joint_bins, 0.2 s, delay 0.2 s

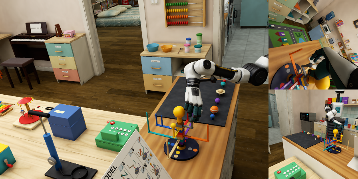R joints 53 -3 64 34 -89 -74, 664 -93 208, 32 2 -95, 19 98 9, 33, tips 14 22 124, 25 70 125, 6 70 125, -10 41 59, -22 41 54. Torso joints 443. Base. Camera 1084 793 894, -17 -87 -46, -96 25 -13

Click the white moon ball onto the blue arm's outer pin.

131 130 139 129 117 139 93 128 128 128 128 128 128 128 128 128 128 129 128 128 128 129 128 128 128 128
